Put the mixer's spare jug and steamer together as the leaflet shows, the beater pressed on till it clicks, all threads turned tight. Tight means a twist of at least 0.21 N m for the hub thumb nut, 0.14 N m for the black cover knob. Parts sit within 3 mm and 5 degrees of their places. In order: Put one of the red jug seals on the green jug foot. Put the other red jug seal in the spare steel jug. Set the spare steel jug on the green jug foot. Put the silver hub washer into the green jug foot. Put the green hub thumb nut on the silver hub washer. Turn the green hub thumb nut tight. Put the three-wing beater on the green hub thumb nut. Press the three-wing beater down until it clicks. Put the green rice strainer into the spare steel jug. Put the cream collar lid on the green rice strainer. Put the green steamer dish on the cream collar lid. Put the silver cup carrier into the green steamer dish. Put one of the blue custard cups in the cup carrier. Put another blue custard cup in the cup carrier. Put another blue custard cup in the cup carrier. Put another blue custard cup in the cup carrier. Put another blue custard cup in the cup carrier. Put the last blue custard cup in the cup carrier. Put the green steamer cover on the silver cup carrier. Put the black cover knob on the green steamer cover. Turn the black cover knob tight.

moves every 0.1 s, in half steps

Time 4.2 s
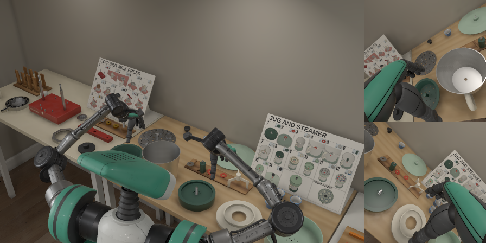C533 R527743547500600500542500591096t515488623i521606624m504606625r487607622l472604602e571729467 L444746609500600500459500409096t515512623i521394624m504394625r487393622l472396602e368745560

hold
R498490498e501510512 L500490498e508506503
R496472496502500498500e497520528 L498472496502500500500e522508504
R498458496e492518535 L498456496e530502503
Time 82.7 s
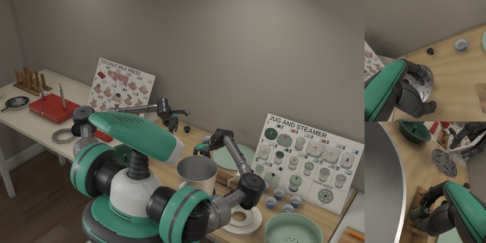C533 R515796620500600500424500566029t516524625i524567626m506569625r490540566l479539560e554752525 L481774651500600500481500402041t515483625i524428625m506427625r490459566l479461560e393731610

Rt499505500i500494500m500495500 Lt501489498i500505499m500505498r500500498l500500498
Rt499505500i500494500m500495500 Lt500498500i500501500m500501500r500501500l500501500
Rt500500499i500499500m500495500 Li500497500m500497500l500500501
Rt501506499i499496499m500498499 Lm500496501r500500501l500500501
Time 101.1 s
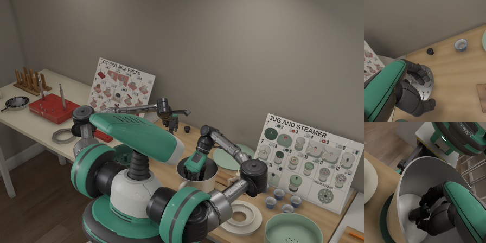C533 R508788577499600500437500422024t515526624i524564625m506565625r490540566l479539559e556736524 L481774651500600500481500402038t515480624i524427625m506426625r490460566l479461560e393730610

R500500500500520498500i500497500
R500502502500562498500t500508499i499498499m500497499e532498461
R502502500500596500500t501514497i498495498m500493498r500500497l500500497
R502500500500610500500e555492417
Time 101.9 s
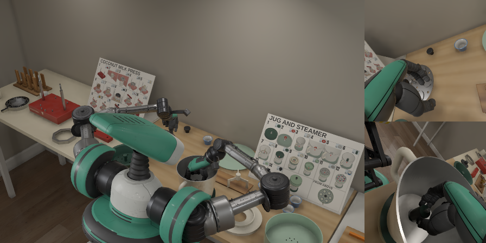C533 R508788577501600499404501528020t515528624i524563625m506564625r490540561l479540555e571732500 L481775651500600500481500402038t515480624i524427625m506426625r490460566l479461560e393731610

R500498500502602502500r500500497l500500498e508434441
R500498500502590502500l500500498
R500498500502580500500r500501498l500500498
R500498500500576498500
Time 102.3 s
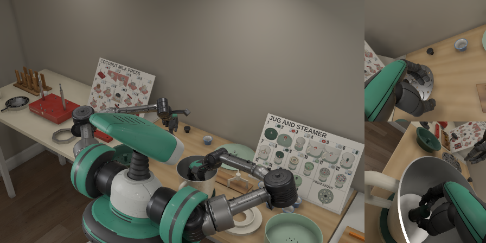C533 R508789577500600500442500581020t515528624i524563625m506564625r490540558l479540553e571720492 L481774651500600500481500402038t515480624i524427625m506426625r490460566l479461560e393730610

R500498500498576500500e493480505
R500498500498580500500r500501499l500501499
R502498500500588500500
R502498500500600498500
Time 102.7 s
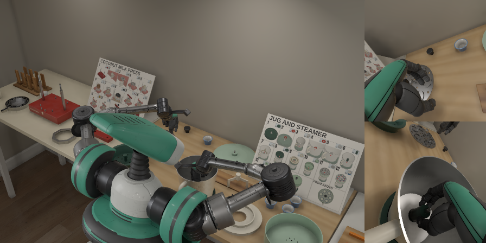C533 R508789577500600499495501600020t515528624i524563625m506564625r490541557l478541551e569716495 L481774651500600500481500402038t515480624i524427625m506426625r490460566l479461560e393731611

R502498500500610498500r499501499e461480582
R502498500500614498500
R502498500498614498500e442486596
R504498500498612498500e434492592
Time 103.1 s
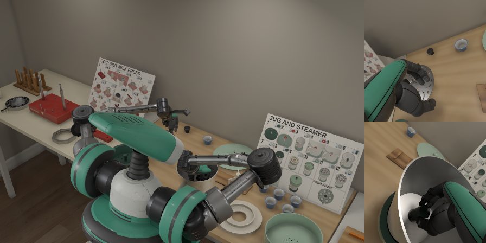C533 R508789577499600500567500574020t516528624i524563625m506563625r490542556l478542551e560714513 L481774651500600500481500402038t515480624i524427625m506426625r490460566l479461560e393730610

R504498500498612498500
R504498498498612498500
R502498498498614498500e446510559
R502498498498614500500e439484546 Le500500500
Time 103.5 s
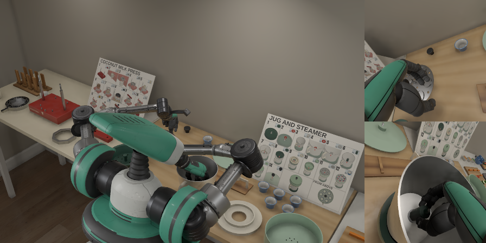C533 R508789577500600500600500504021t515527624i524562625m506563624r490542556l478542551e548716528 L481774651500600500481500402038t515480624i524427625m506426625r490460566l479461560e393730610

R502498498500604500500t501510498i499496499m500496499e438466532
R502498498500590500500t501500500i500501500m500499500e441460522
R502498496498580500500t500499500m500501500e415422509
R502498498500536500500t500499500i500502500m500502500e424424498
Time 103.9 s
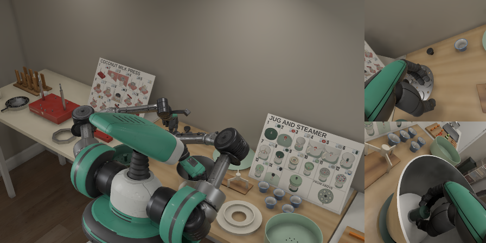C533 R508789577500600499581499441024t515525624i524563625m506563625r490542556l478542551e533706532 L481775651499600500481500402038t515480624i524427625m506426625r490460566l479461560e393730610

R504496502502466502500t501499500i500502500m500503500e489470487
R502500500500410504500t501499500i500503500m500503500e539498478
R504500500500390502500t500497500i500506500m500505500r500500503l500499501
R500500500500388500500i500506500m500505500r500499504l501498505e545482458
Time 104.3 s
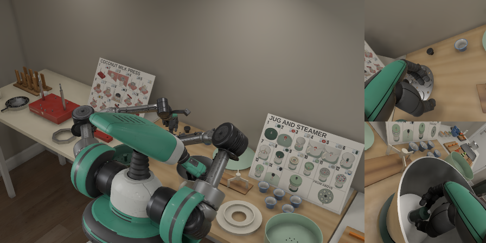C533 R509788577500600500599500483030t515522624i524567625m506567625r490542557l478541551e535700528 L482774651500600500481500402038t515480624i524427625m506426625r490460566l479461560e393730610

R496500500500388500500t500498500r501497504l500499504e561496452
R496498500500388502500r500499505l500499502
R498498500502388502500t500501500r500500504l500500502
R500500498502388502500r500501503e565498420
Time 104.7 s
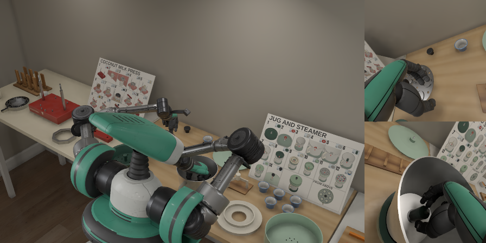C533 R508788578500600500581500559036t515521624i524571625m506571625r490540563l478539556e548700517 L481774651500600500481500402038t515480624i524427625m506426625r490460566l479461560e393730610

R498500498502386502500r500500502
R498500498500386502500r500500502l500500502e562514412
R498500498502388502500
R498498498502398502500
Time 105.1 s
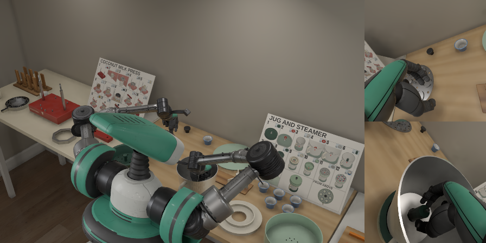C533 R508789577501600499514501599034t515522624i524571625m506571625r490540566l478540558e561702500 L481774651500600500481500402038t515480624i524427625m506426625r490460566l479461560e393730610

R500498498502416502500l501500501e521508456
R502498502502428502500
R500498504502434502500e522530482
R500500502502434502500e540576486
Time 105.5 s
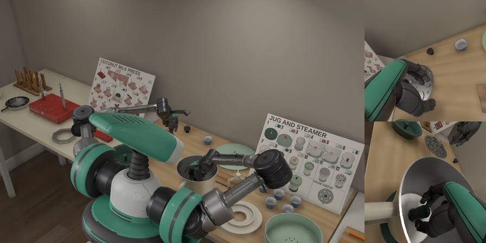C533 R508788577501600500460501591034t515522624i524571625m506571625r490540566l479540559e565705494 L481774651500600500481500402038t515480624i524427625m506426625r490460566l479461560e393730610

R502500500502434502500e543600490
R502500500500432502500e536606498
R502500500500420500500e520604520
R500502500500404500500
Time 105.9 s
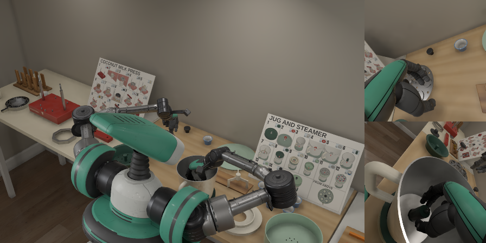C533 R508788577501600500420501561034t515522624i524571625m506571625r490540566l479540559e572726494 L482774651500600500481500402038t515480624i524427625m506426625r490460566l479461560e393730610

R500500500500394500500
R498500500500388500500e474536580
R498500500500386500500
R500500500500386500500t500501500e452512591
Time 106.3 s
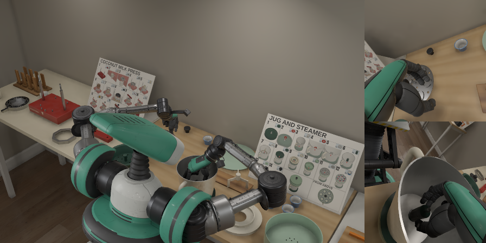C533 R508788577500600500401500487034t515522624i524571625m506571625r490540566l479540559e567735509 L481775651499600500481500402038t515480624i524427625m506426625r490460566l479461560e393731611

R500500500498388500500t500505500i500496500m500496500
R500500500500390498500e439498586
R498502500500420498500t500505500i500496500m500496500
R500500500500462496500t500501500i500496500m500496500
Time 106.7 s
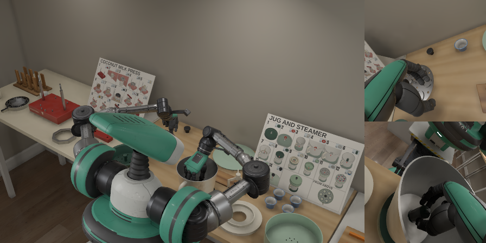C533 R508788577498600500434499425027t516526625i524567625m506567625r490540566l479540559e557736523 L481774651500600500481500402038t515480624i524427625m506426625r490460566l479461560e393730610

Rt499499500i500496500m500496500
Ri500495500m500496500
Ri500495500m500501500
R500500502500532498500t500502500i500499500m500499500
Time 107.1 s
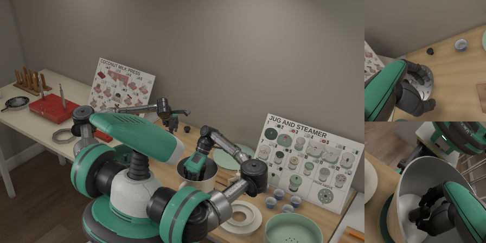C533 R508788577500600500437500422024t515525625i524563626m506564625r490540566l479540559e556736524 L481774651500600500481500402038t515480624i524427625m506426625r490460566l479461560e393730610

R502500502500574500500t501510498i499497499m500496499r500500499e539498452
R502500500500604500500t501516496i498494498m500493498r500500497l500500497
R502500500500612500500t502520494i498490497m500490496e553492417
R500500500500614500500i498490496r500500497
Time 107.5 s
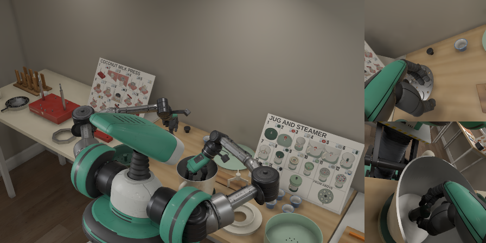C533 R508789577501600500403501475021t515528624i524563626m506564625r490540564l479540557e565735512 L481774651500600500481500402038t515480624i524427625m506426625r490460566l479461560e393730610

R500498500502612500500t502519494i498489496m499489495r500500497l501501498e539474412
R502498500502612500500m499489496l501501498
R502498502502610500500r500500497l500501498e517448429
R502498502502600502500e503432450
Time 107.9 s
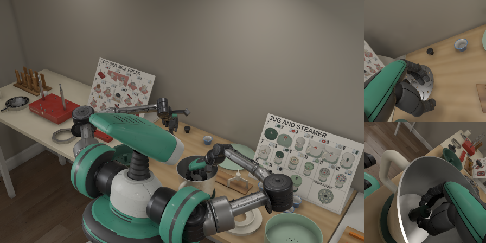C533 R508789577501600499414501551020t515528624i524563625m506564625r490540560l479541554e572729496 L481774651500600500481500402038t515480624i524427625m506426625r490460566l479461560e392730610

R502496500502586500500r500501497l500500498
R500496500502578500500
R500498500500576500500r500501498l500501498e490464497
R500498498498576500500
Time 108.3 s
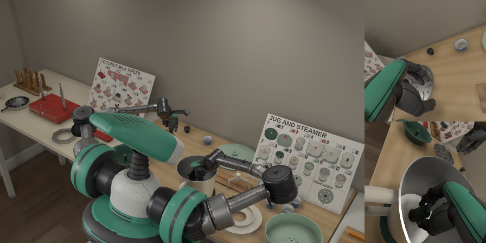C533 R508789577500600500457500590020t515528624i524563625m506563625r490541558l478541552e570717492 L481774651500600500481500402038t515480624i524427625m506426625r490460566l479461560e393730610

R502498500498580500500
R502498500500592498500r499501499l500500499
R502498498500604498500
R502498500500612498500
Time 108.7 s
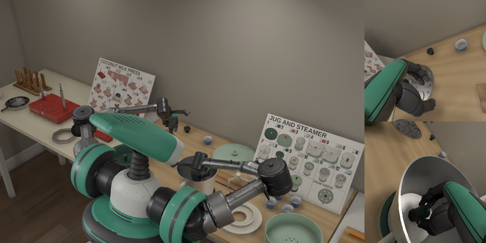C533 R508789577500600500519500598020t515528624i524563625m506563625r490542556l478542551e567715500 L481774651500600500481500402038t515480624i524427625m506426625r490460566l479461560e393731610

R502498500498614498500e446482597
R504498500498612498500
R504498498500612498500e437496586
R504498498500614498500
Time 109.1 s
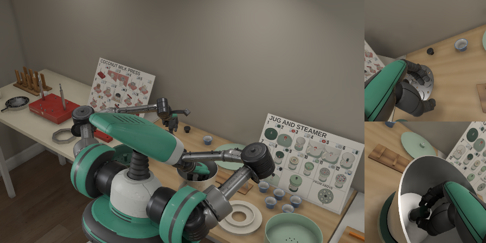C533 R508789577500600500584500555020t515527624i524562625m506563625r490542556l478542551e555713519 L481774651500600500481500402038t515480624i524427625m506426625r490460566l479461560e393731611

R504498498498614498500
R502498498498612500500e448512555
R502500498498612500500t501518495i499492498m500492497r500501499e439478542 Le500500500
R502498498498602500500t500508498i499497499m500497498r500501500e439460528
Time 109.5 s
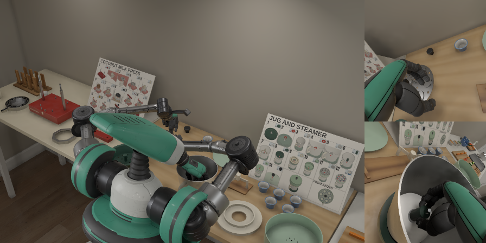C533 R508789577500600500598500478020t515527624i524561625m506562625r490542556l478542551e543714530 L481774651500600500481500402038t515480624i524427625m506426625r490460566l479461560e393731611

R502498496498588500500t501500500i500501500m500501500r500499500e430440517
R502498498500572500500t501499500i500502500m500501500r500499500e405414506
R502498500500512500500t501499500i500502500m500502500e446440494
R504496502502440502500t501499500i500503500m500503500e512484483
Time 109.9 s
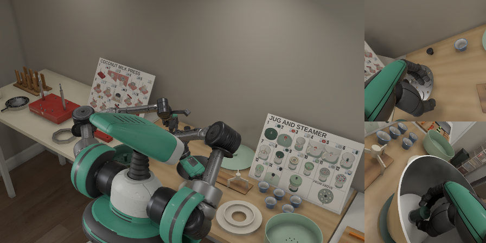C533 R508789577501600500580499440025t515524624i524564625m506564625r490542556l478542551e529701532 L481774651500600500481500402038t515480624i524427625m506426625r490460566l479461560e393731611

R502500498500398504500t500497500i500505500m500505500r500500501l500500501
R502500500500388502500t500496500i500506500m500506500r500500503l500499501
R500498500500388500500r500499504l501498505e555490456
R496500500500388500500i500503500r500499507l501497505
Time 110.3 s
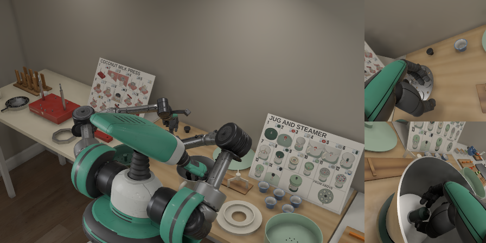C533 R509789577500600499599500511035t515521624i524570625m506571625r490541559l478540553e539700525 L482774651500600500481500402038t515480624i524427625m506426625r490460566l479461560e393731611

R496500500502388502500t500501500l501499505
R498500498502388502500t500502500r500499504l501500504
R500500498500388502500r500500502e571502417
R498500498500388502500r500500502l500500502
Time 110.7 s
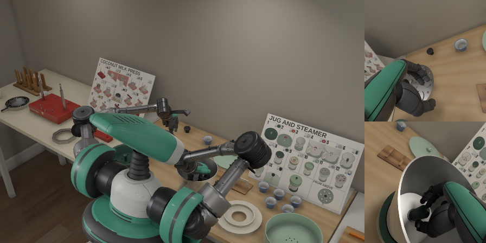C533 R508789577500600499562500579034t515522624i524571625m506571625r490540565l479539559e553700512 L481774651500600500481500402038t515480624i524427625m506426625r490460566l479461560e393731611

R498498498502388502500e562518412
R498500498502390502500
R500500500502404502500e530510441
R502500500502422502500
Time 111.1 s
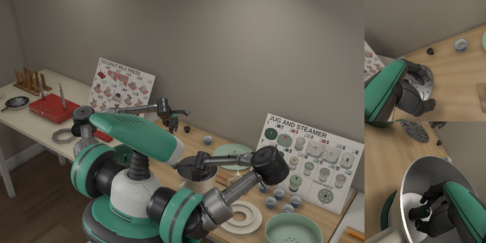C533 R508789577501600499490501600034t515522624i524571625m506571625r490540566l478539560e562703497 L481774651500600500481500402038t515480624i524427625m506426625r490460566l479461560e393731611

R500498502502434502500
R500496504502438502500e528544485
R500498502502436502500e544584486
R502500500500434502500e547606491
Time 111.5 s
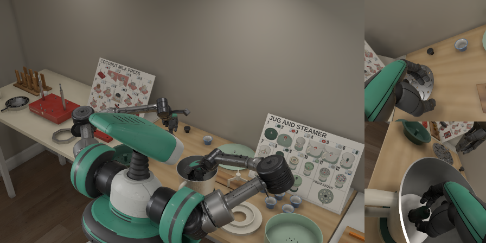C533 R508789577501600500447500585034t515522624i524571625m506571625r490540566l478539560e568711493 L481774651500600500481500402038t515480624i524427625m506426625r490460566l479461560e392731610

R502502500500432502500e534608502
R502500500500418500500
R502502498500402500500
R500500500500392500500
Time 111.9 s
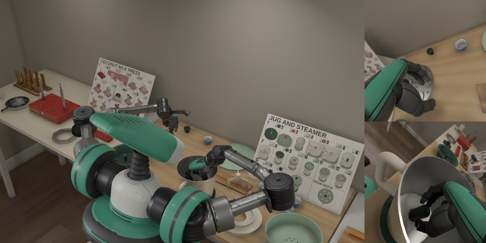C533 R508789577501600500409501542034t515522624i524571625m506571625r490540566l478539560e572729497 L481774651500600500481500402038t515480624i524427625m506426625r490460566l479461560e393731611

R498500500500388500500
R498500500500388500500e461524588
R500500500500388500500t500502500i499498500m500498500
R500500500500386498500t500505500i499496500m500495500e442502590
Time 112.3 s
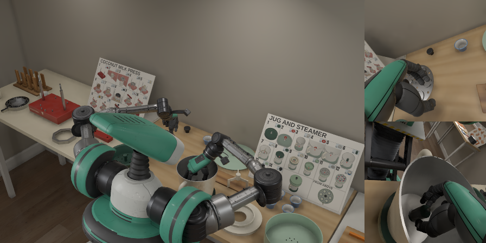C533 R508789577499600501406500465033t515523624i524571625m506571625r490540566l478539560e565736514 L481774651500600500481500402038t515480624i524427625m506426625r490460566l479461560e393731611

R498500500498392498500i500496500
R500500502498428498500t500505500i500496500m500495500
R500500500498468498500t499500500i500496500m500495500
R500500498500492496500i500496500m500495500
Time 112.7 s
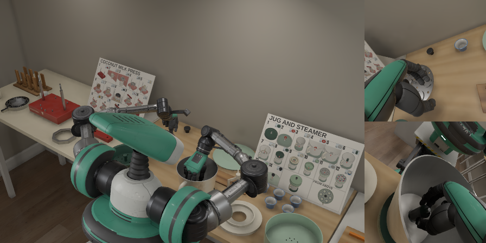C533 R508789577499600499437499422024t516526625i524565625m506565625r490540566l478539560e556737524 L481775651500600500481500402038t515480624i524427625m506426625r490460566l479461560e393731611

Ri500496500m500501500
Ri500495500
R502500502500506498500t500504499i500499500m500498499
R502500502500540500500t500510498i499497499m500494499r500500498l501500498e521494476
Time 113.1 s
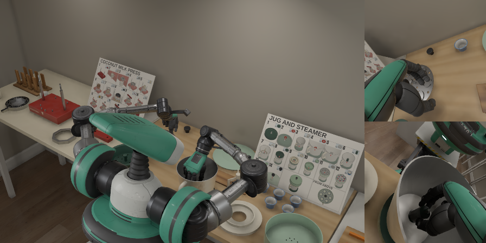C533 R508789577500600500436500423024t515526625i524563626m506565625r490540566l478539560e556736524 L481774651500600500481500402038t515480624i524427625m506426625r490460566l479461560e393731610

R500500502500582500500t500511497i499496498m500493498r500500497
R500500500500606500500t501511498i499494498r500500497l501500497e554494425
R500500500502614500500t501512497i499493498m500492497r500500497
R500500500502614500500t501514497i499492498r500500497l501500497e548482409
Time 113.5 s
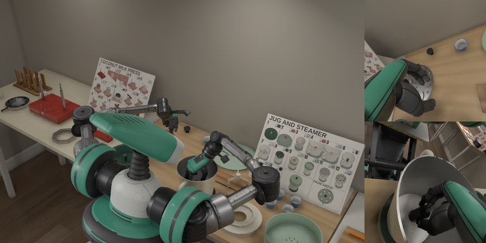C533 R508789577501600500402501478021t515528624i524563625m506564625r490540563l479539557e566735511 L481774651500600500481500402038t515480624i524427625m506426625r490460566l479461560e393731610

R502500502502614500500t502516495i498491497m500491496r500500497
R502500502500612500500t502518495i498491497m500490496r500500497l500500498e526462422
R502498502502608502500t502519494i498490497m499489496r500501497l500500498e513444437
R502498500502596502500l500501498
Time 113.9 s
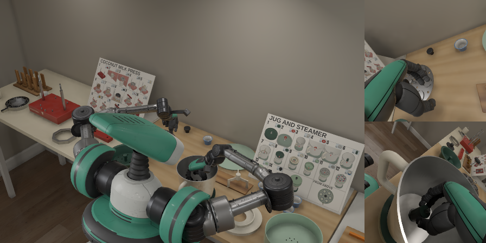C533 R508789577501600499416501554020t516528624i524563625m506563625r490540559l479539554e572727496 L481774651500600500481500402038t515480624i524427625m506426625r490460566l479461560e393731610

R502498500502584500500r500501498l500501498e493432471
R500498500500578500500
R500498498500576500500e488464501
R500500498500578500500r500501499l500501499
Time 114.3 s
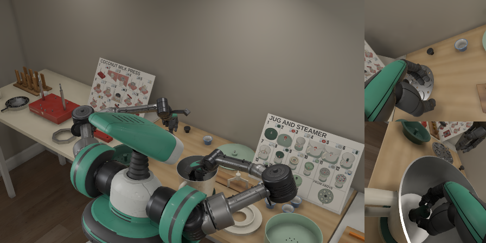C533 R508789577500600500459500591020t515528624i524563625m505563626r490541557l479540552e570716492 L481774651500600500481500402038t515480624i524427625m506426625r490460566l479461560e393730610

R502500500500582500500
R502498500498594498500
R502500500498606498500r499501499l500501500
R502500500500612498500e452482591
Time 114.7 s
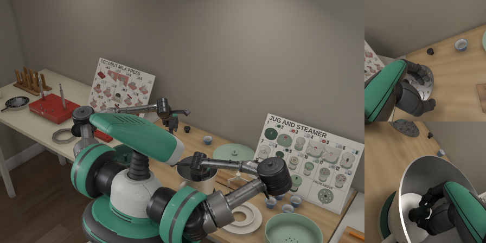C533 R508789577500600500523500597020t516528624i524563625m505563625r490542556l478541551e566715501 L481774651500600500481500402038t515480624i524427625m506426625r490460566l479461560e393731611

R502500500500614498500
R504500498498614498500e436492596
R504498498498614500500
R504498498498612498500e442514576
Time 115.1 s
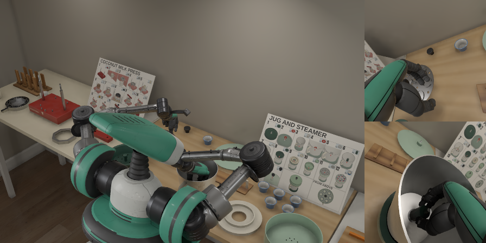C533 R508789577500600500586500551020t516527624i524562625m505562625r490543556l478542551e554713520 L481774651500600500481500402038t515480624i524427625m506426625r490460566l479461560e393731610

R502500498500612498500
R502500498500612498500e446506553
R502500498498610500500t500515496i499493498m500494497e440476538 Le500500500
R502498498498600500500t500505499i500498499m500498499e441462526
